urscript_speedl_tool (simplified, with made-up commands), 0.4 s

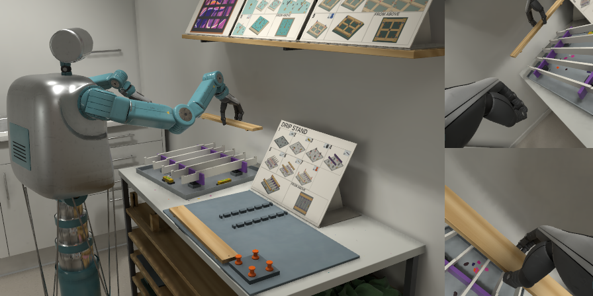R 25 464 1992, -2 100 2, 80 1 60, 50, tips 16 14 124, 21 78 125, 5 78 125. L -378 476 2126, 0 100 0, -91 0 -42, 0, tips 14 -42 123, 21 -50 125, 4 -49 124. Base. Camera 687, -1 28 96, 100 2 0

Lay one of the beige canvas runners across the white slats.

right: speedl(in_tool([0.017, 0.008, 0.186, 0.00, 0.00, 0.00]), a=5)
right: rq_move(162)
right: set_thumb([0.000, 0.000, 0.000])
right: set_index([0.000, 0.000, 0.000])
right: set_middle([0.000, 0.000, 0.000])
left: speedl(in_tool([0.000, 0.000, 0.000, 0.00, 0.00, 0.00]), a=5)
left: rq_move(255)
left: set_thumb([0.000, 0.000, 0.000])
left: set_index([0.000, 0.000, 0.000])
left: set_middle([0.000, 0.000, 0.000])
set_base([0.000, 0.000, 0.000])
